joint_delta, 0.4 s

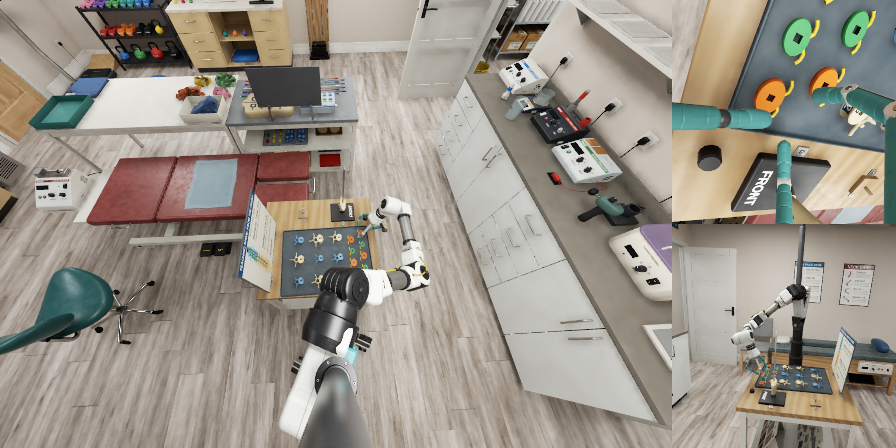R joints -44 25 69 77 -108 84 89, 62 -673 857, 35 14 -93, 87 32 38, 50, tips 0 -18 168, 33 19 199, -33 19 200. Torso joints 524. Base. Head -69 61. Camera -9 -73 2030, 17 -44 -88, -94 -35 0

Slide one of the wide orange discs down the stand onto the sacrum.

R500495507495496497499499i500500501m500500500 B500500500
